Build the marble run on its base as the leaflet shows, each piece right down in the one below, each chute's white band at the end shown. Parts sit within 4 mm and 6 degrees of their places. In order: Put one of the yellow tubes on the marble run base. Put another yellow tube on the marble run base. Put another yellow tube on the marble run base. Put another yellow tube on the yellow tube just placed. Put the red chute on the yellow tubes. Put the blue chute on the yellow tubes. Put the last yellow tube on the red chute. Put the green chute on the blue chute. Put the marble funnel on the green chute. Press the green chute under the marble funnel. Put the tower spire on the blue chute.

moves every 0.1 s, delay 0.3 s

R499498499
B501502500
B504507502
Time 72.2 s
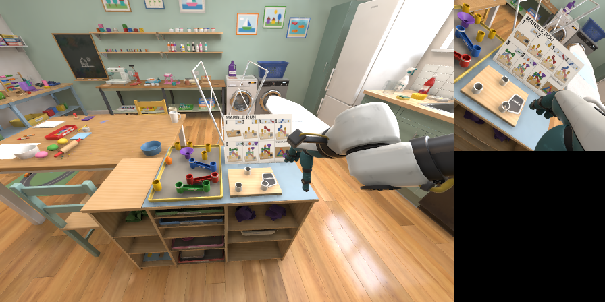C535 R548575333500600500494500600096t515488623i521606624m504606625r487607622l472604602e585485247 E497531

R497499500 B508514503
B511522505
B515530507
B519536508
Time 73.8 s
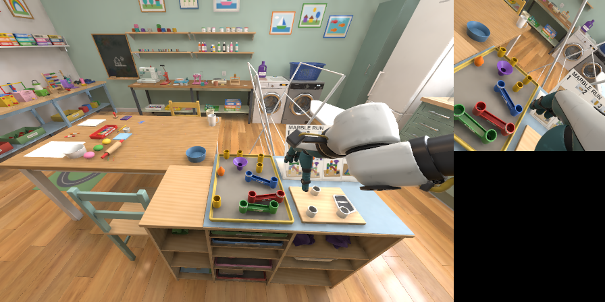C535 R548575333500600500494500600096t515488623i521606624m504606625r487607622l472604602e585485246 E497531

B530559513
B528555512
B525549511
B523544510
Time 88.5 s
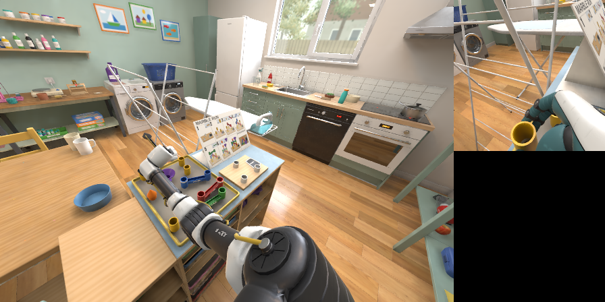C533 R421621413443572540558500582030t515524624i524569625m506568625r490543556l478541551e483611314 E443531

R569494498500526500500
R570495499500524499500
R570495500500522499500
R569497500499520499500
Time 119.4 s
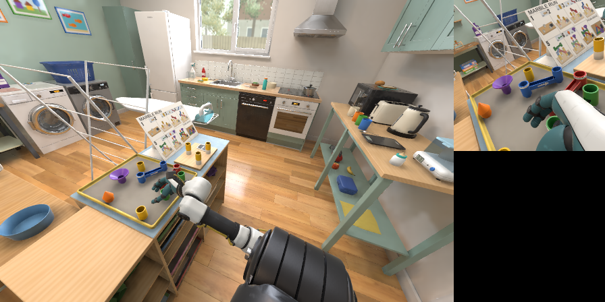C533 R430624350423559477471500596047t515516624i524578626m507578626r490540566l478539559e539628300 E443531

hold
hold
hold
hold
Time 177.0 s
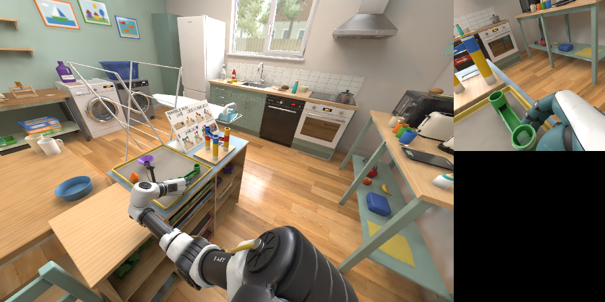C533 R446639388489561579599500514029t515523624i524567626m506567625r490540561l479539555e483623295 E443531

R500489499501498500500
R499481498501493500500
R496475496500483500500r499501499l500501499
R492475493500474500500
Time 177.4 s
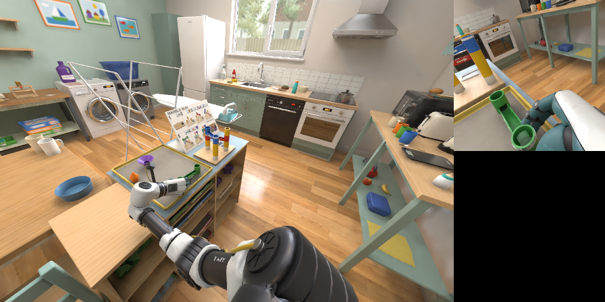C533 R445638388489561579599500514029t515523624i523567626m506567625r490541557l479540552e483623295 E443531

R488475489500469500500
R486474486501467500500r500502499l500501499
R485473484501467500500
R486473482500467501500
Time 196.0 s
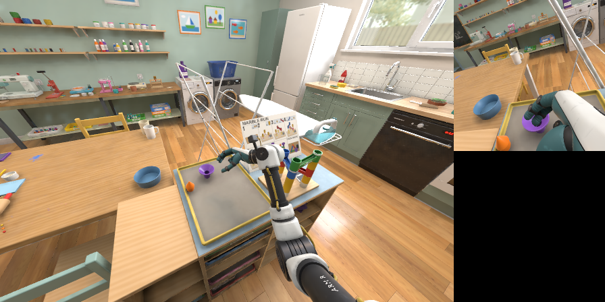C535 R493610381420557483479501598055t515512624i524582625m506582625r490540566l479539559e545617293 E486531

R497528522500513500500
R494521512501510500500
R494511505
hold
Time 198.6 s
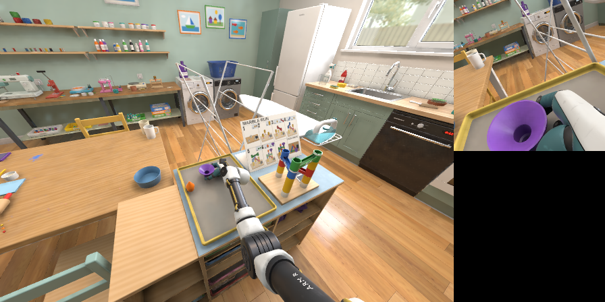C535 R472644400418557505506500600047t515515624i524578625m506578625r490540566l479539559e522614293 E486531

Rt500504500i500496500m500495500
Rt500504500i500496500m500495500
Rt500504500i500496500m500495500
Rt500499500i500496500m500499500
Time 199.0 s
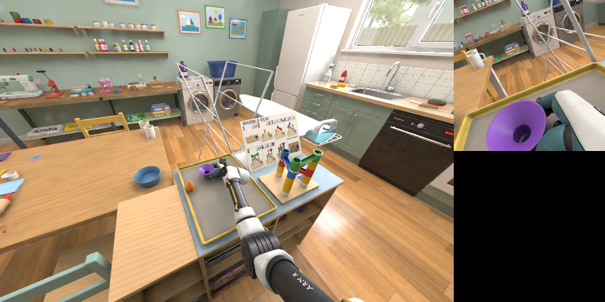C535 R472644400418557505506500600037t515520624i524573625m506572625r490540566l479539559e522614293 E486531

Ri500496500m500501500
Rt500506499i500499500m500497499
Rt501514497i500498499m500494498r500500497l500501498
Rt501518497i499496499m500492498l501500497
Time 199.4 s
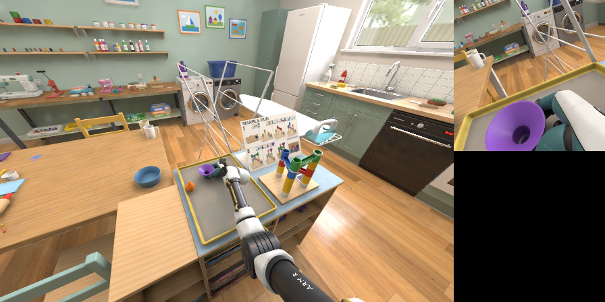C535 R472644400418557505506500600033t515520625i524568625m506569625r490540566l479539559e522614293 E486531

Rt501515497r500500497l501500497
Ri499494499r500500497l501501498
Rr500500497l501500498
Rr500500497l500500498
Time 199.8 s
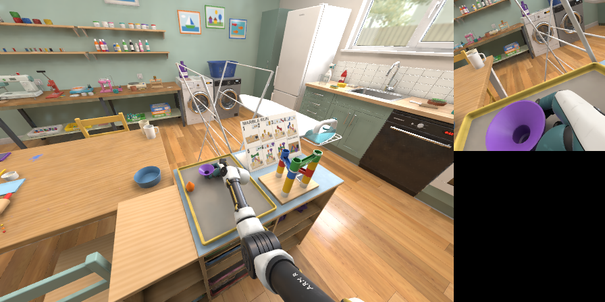C535 R472644400418557505506500600030t515523624i523569625m506569625r490540563l479539557e522614293 E486531

hold
Rr500501497l500500498
R500491499
R500480498
R507464498r499501498l500501498
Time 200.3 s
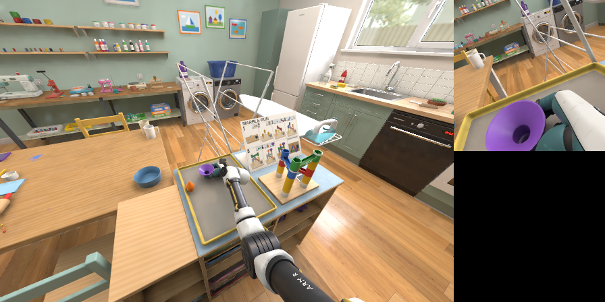C535 R472644400418557505506500600030t515523624i523568625m506568625r490540560l479539554e522614293 E486531

R517451496500501500500
R532445495500502500500
R544446492500502500500m499492497r500502499l500501499
R553451491500502500500
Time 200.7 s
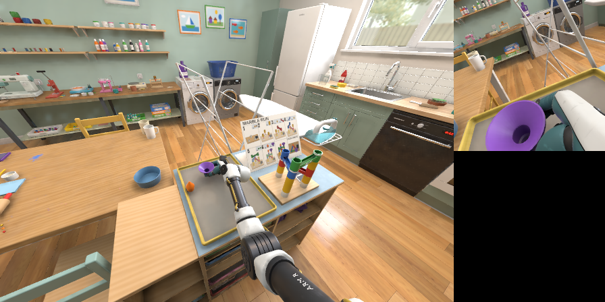C535 R474635400418557506507500600030t515523624i523568625m506568625r490541557l479540552e523615293 E486531

R558456490500502500500
R561461490499502500500
R564465490
R564467490500501500500
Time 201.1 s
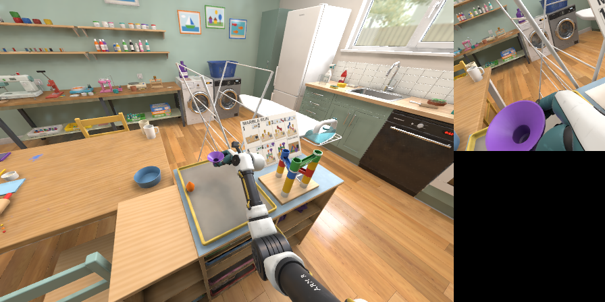C535 R491616398418557509510500599030t515523624i523568625m506568625r490543556l478541551e536617293 E486531

R566468490500502500500
R565470489500502500500
R566471490500502500500
R567474489500502500500
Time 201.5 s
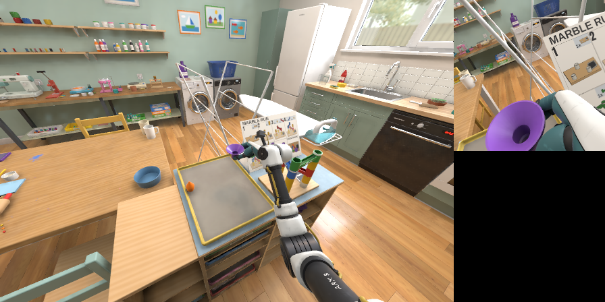C535 R515604395419558510513500599030t515523624i523568625m506568625r490543556l478541551e559614293 E486531

R568474489500502500500
R567475489500502500500
R567476490500502500500
R568478490500502500500
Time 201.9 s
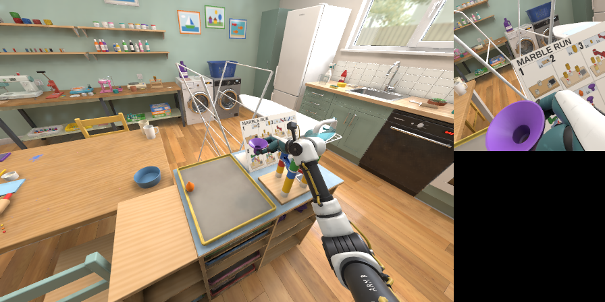C535 R541594391419558513516500599030t515523624i523568625m506568625r490543556l478541551e586603288 E486531

R568479490500502500500
R567480489500502500500
R564483489500503500500
R559488490500503500500
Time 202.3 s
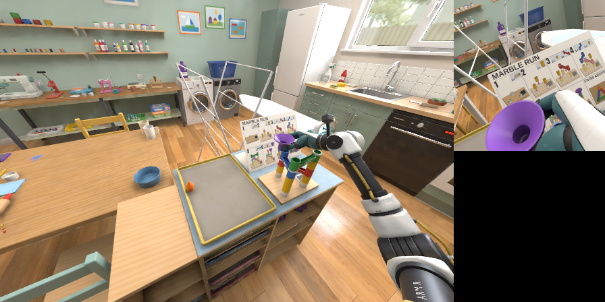C535 R567586388420558515518500598030t515523624i523568625m506568625r490543556l478541551e605584279 E486531

R550494491500503500500
R535502493
R519510496
R506512498
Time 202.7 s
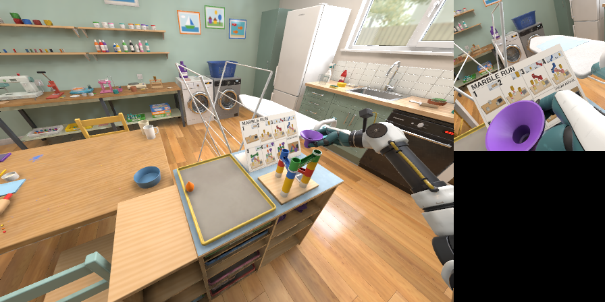C535 R591581385420557518522500598030t515523624i523568625m506568625r490543556l478541551e613571274 E486531

Rt499514497
hold
hold
hold
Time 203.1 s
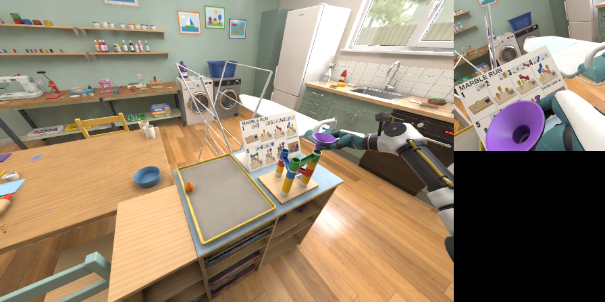C535 R598584384420557519523501597030t515523624i523568625m506568625r490543556l478541551e613570273 E486531

hold
R499499498499501501500
R499501498497501503500
R499503498496500503500
R499504499
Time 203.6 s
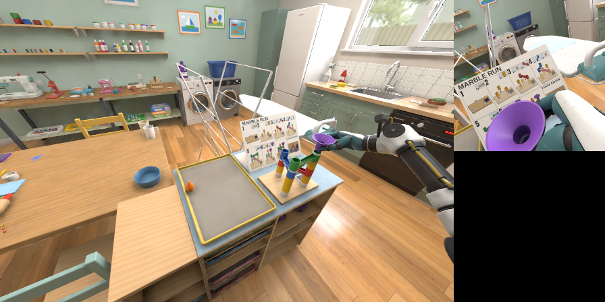C535 R598584384420557519523501597030t514523624i523568625m506568625r490543556l478541551e613570273 E486531

R499503499t502514497
R499503498
R499503498500500500500
R499504498
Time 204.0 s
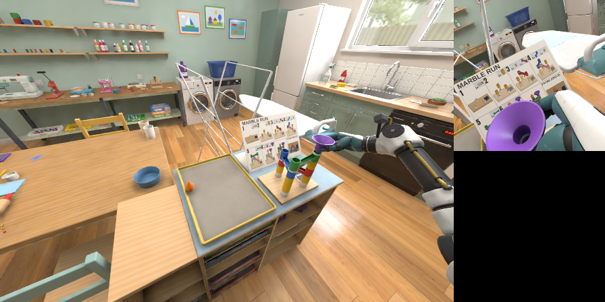C535 R598586384419556517523505597030t514523624i523568625m506568625r490543556l478541551e612573274 E486531

R499505498
R499504498
R499502498
hold
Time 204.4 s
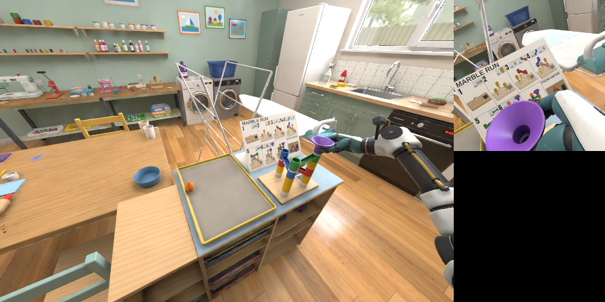C535 R598588384419556516523505597030t515523624i523568625m506568625r490543556l478541551e612573274 E486531

R499500498
hold
hold
R499498499
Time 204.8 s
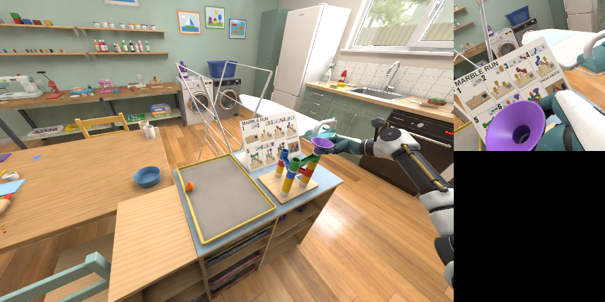C535 R598589384418555517523505597030t515523624i523568625m506568625r490543556l478541551e612573274 E486531

hold
hold
hold
hold
hold
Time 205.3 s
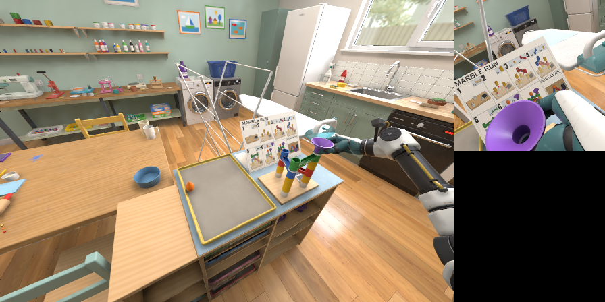C535 R598589384418556516523505597030t515523624i523568625m506568625r490543556l478541551e612574275 E486531

R498499498t500507499i500497499m500496499
Rt500499500i500499500m500499500
Rt500498500i500502500m500502500
Rt500496500i500505500m500504500
Rt500491500i500512500m500512500r500499502l500499501
Rt500489500i500513500m500514500r500497503l501498505
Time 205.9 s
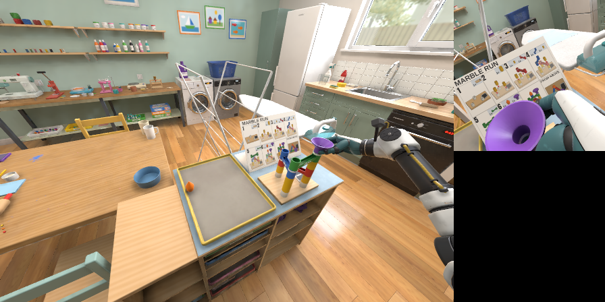C535 R598589384419556516523505597033t515521625i524569625m506569625r490543556l478541551e612573274 E486531

R499497498t500493500i500509500m500509500r500499505
Rr500499503
Rr500500502l500500502
Rr500499505l500500502
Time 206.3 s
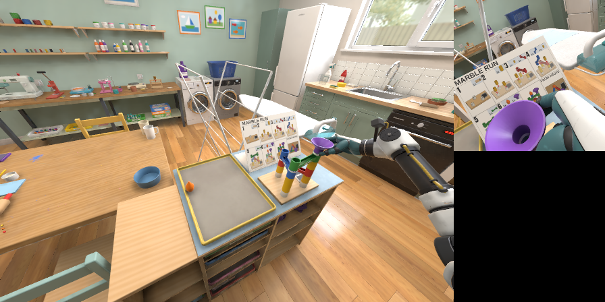C535 R598589384419556516523505597056t515511625i524582625m506582625r490541559l479539554e612573274 E486531

hold
Rl500500502
Rr500500502
Rl500500502
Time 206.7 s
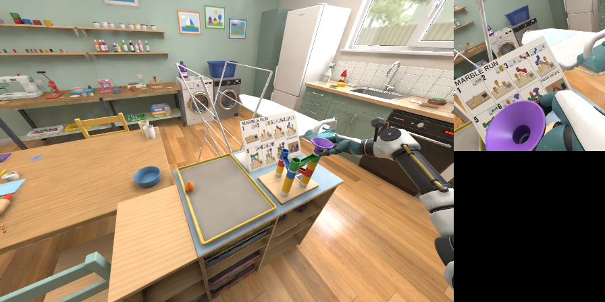C535 R598589384419556516523505597056t515511625i524582625m506583625r490540564l478539557e612573274 E486531

hold
Rl501500501
hold
hold
R498498498
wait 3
R511497495t500502500i500499500m500499500
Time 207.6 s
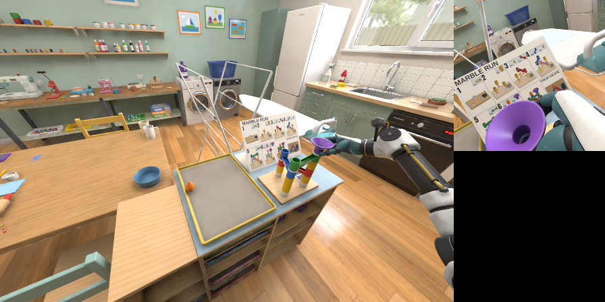C535 R598589384419556516523505597056t515511625i524582625m506583625r490540566l479539559e612573274 E486531

R523495492t500507500i500496500m500496500r500500498l500500499
R537487489t500502500i500499500m500499500r500500499l500499500
R542480488500499500500t500508499i500496500m500496499r500500498l500500499
R537471489500498500500t500499500i500499500m501500500r500500501l500500501
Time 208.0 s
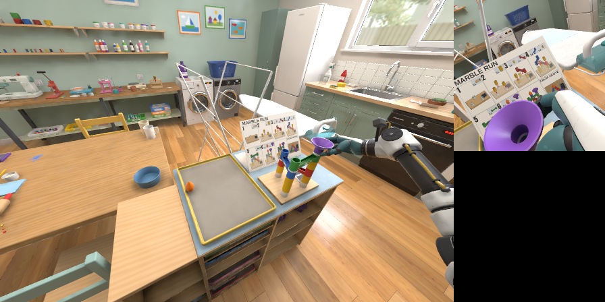C535 R604588383419556516523505597051t515515625i524580625m506580625r490540565l479539559e612572274 E486531

R524466491500496500500
R500461495500494500500i500501500
R478459499501492500500
R454468503501490499500
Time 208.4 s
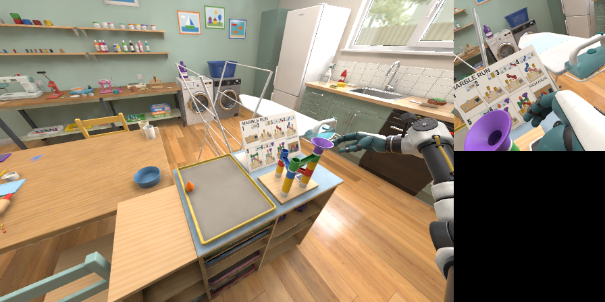C535 R616580380418555515521505598048t515516625i524579625m507580625r490540566l479539560e608569281 E486531

R439480506501490499500
R429494508500491499500
R429500508501492500500
R429505508501492500500
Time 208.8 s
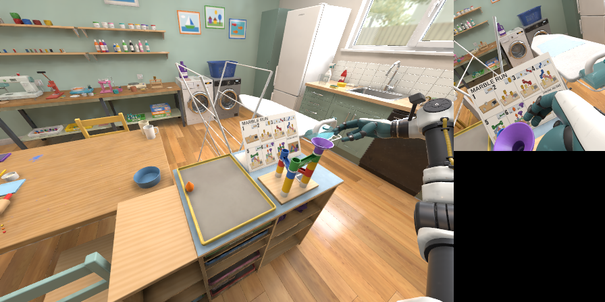C535 R603568381417556506509504599050t515514625i524579625m507580625r490540566l479539560e605569287 E486531

R429508508501492501500
R429511507501493500500
R430513507501493500500
R431515506501493500500
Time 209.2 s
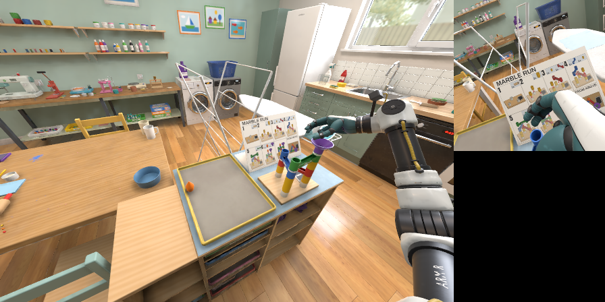C535 R576570384417556497499503600050t515514625i524579625m507580625r490540566l479539560e600578289 E486531

R431516506500493500500
R431518505501493500500
R432519505501493500500
R431522504501493499500m499500500
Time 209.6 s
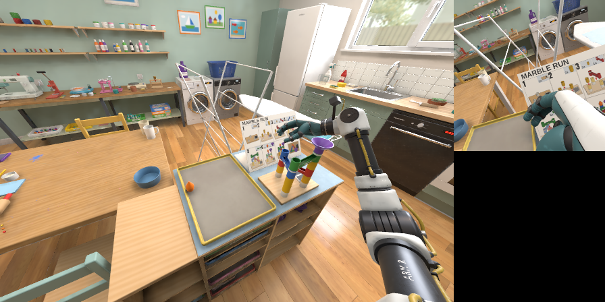C535 R550576387418556490489503599050t515514625i524579625m507580625r490540566l479539560e588589296 E486531

R433523503501493499500
R433525502501493499500
R434527501501493500500
R435529500501493500500
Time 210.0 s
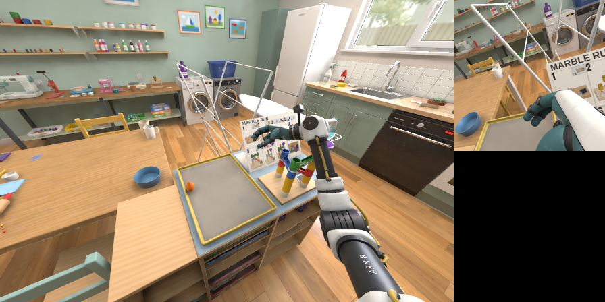C535 R524585389420557483480502598050t515514625i524579625m506580625r490540566l479539560e569598302 E486531

R437531499501493499500
R437534497501493499500
R438536496501493499500
R442539494501493500500
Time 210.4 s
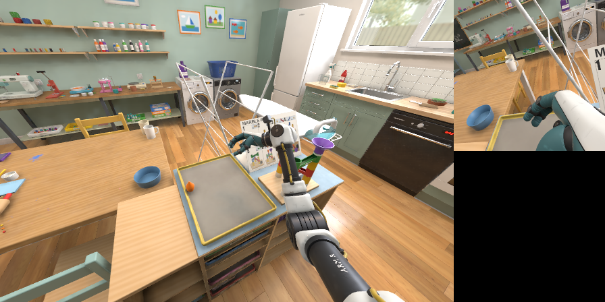C535 R497598389422558474469501595050t515514625i524579625m506580625r490540566l479539560e549604304 E486531

R447542492501493499500
R455541491501494499500
R462538490501495499500
R473531491501496500500
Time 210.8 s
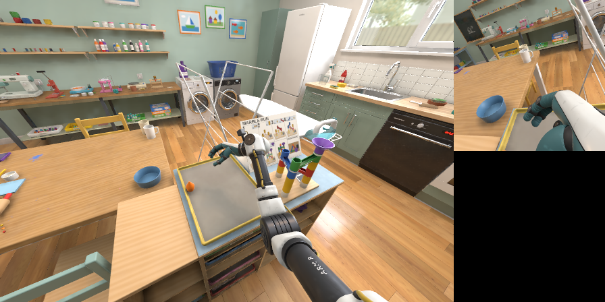C535 R478612387425558468461501592050t515514625i524579625m506580625r490540566l479539560e532607303 E486531

R482524492500497500500
R491514495
hold
hold
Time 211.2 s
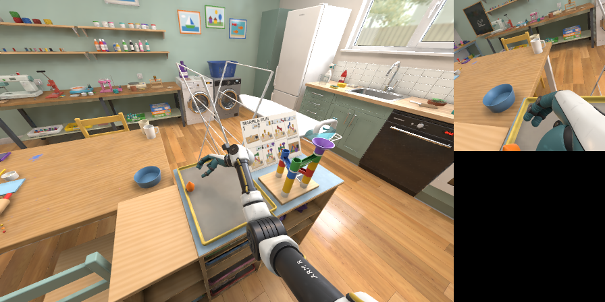C535 R467625384427558464456500590050t515514625i524579625m506580625r490540566l479539560e525608300 E486531

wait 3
R499498499
hold
hold
R494506496
R487514493
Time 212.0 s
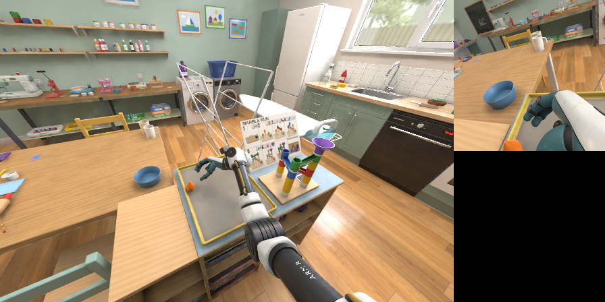C535 R466627383427558464456500590050t515514625i524579625m506580625r490540566l479539560e524608300 E486531

R481523490
R479525490501500500500
R480526490
R481525490
R486520492
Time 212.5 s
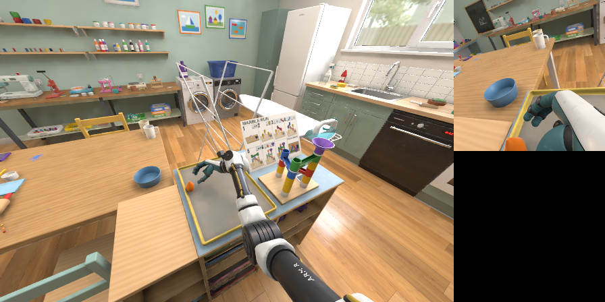C535 R461633381427558464456500590050t515514625i524579625m506580625r490540566l479539560e521610298 E486531

R490513494
R495506497
hold
hold
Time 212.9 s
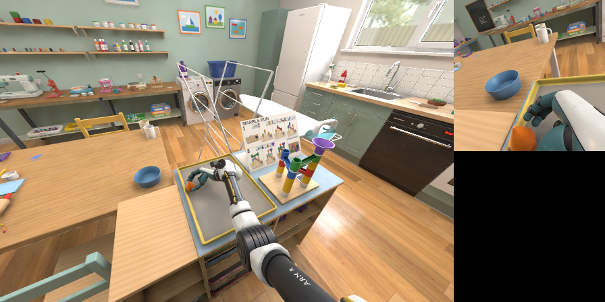C535 R455642378427558464455500589050t515514625i524579625m506580625r490540566l479539560e518611296 E486531

hold
Rt500505500i500495500m500495500
hold
Rt500505500i500495500m500495500
Rt500505500i500495500m500495500
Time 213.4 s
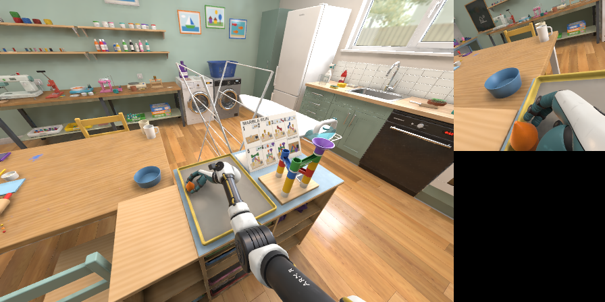C535 R454644378427559464456500590049t515515625i524579625m506579625r490540566l479539560e518611295 E486531

Rt500505500i500495500m500495500
Rt500505500i500495500m500495500
Rt500500499i500501500m500495500
Ri500501500m500495500
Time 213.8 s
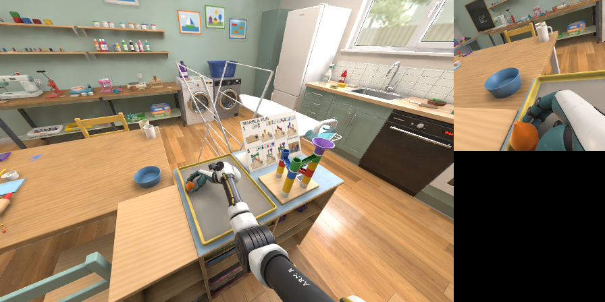C535 R454644378427559464456500590036t515521625i524572626m506572625r490540566l479539560e518611295 E486531

Rt500503500i500498500m501500500
Rt500510499i500495499m500499499r500500499l500500499
Rt501515498i499492499m500496498r500500497l501500497
Rt501516496i499491498m500493497
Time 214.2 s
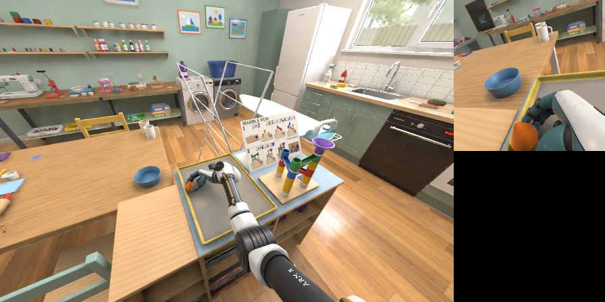C535 R454644378427559464456500590035t515520624i524573626m506568626r490540566l479539560e518611295 E486531

Rt501513497i499492498m500494498r500500497l501501497
Rt501510498r500500497l501500497
Ri499493499r500500497
Rm500495499r500500497l500500498
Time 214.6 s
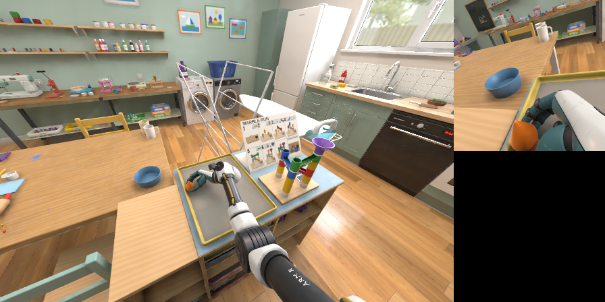C535 R454644378427559464456500590031t515524624i524572626m506569625r490540563l479539557e518611295 E486531

Rt501511498r500500497l500500498
R500497498
R501489498500502500500r500501498l500501498
R503479499500505499500
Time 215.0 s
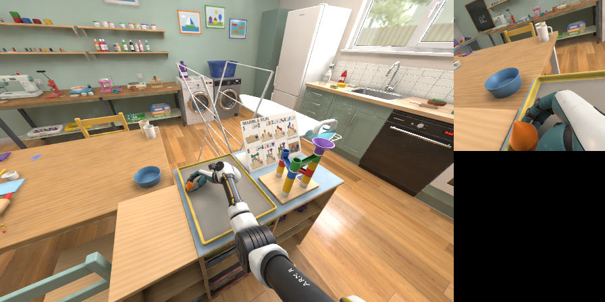C535 R454644378427559464456500590032t515523624i524571626m506569625r490540559l479540554e518611295 E486531

R511471500500512499500
R522467501500519500500r499501499l500501499
R538466502500526500500
R550464505500531501500t502513497i499492498m500494498l500501499
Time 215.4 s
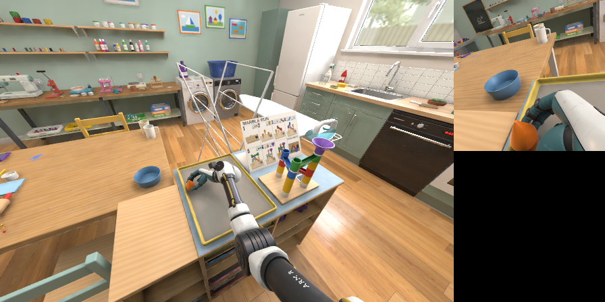C535 R455639378426559467459500591032t515523624i524571626m506569625r491541558l479540552e517614292 E486531

R557465507500532500500t502515497i499491498r500501499
R561466508500533500500m499493498
R562467509500533500500r500501499
R562469509500532500500r500501499
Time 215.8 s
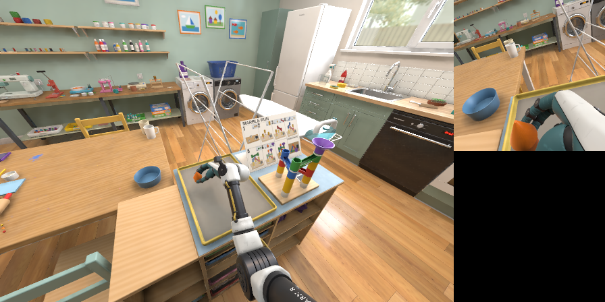C535 R470627381419559494493500600032t515523624i524571626m506568625r490541557l478541551e521623281 E486531

R561470509500532500500
R562470509500533500500
R561471508500533500500
R562471509500534499500
